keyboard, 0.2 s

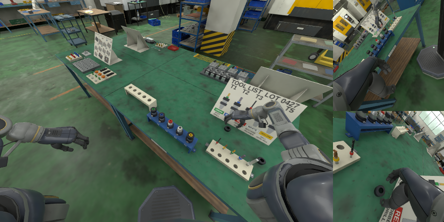R 449 642 420, 0 100 0, -87 0 49, 56, tips 15 11 124, 24 82 125, 6 82 126, -10 40 66, -21 39 59. L -399 487 196, 0 100 0, -94 0 -34, 40, tips 15 -19 124, 24 -74 125, 7 -74 125, -10 -40 66, -21 -39 60. Base. Camera 713, 0 77 64, 100 0 0

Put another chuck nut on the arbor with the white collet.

R> a2 f10 w1 x10 thumb 0 10 -1 index 0 -5 0 middle 0 -5 -1 ring 0 0 -1 little 0 0 -1
